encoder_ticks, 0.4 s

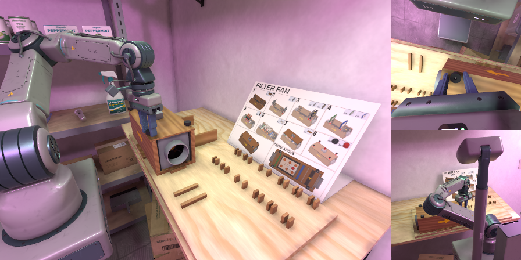R joints 93 -61 69 135 55 83 113, 352 70 174, -1 0 -100, -27 96 0, 35. Torso joints 592. Base. Camera 210 -458 416, 46 78 -42, 85 -53 -4
3102,1357,2830,3587,2670,2992,3337,35,592,0,0,2048

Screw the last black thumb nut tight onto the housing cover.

3032,1508,2869,3584,2585,2860,2862,35,590,0,0,2048
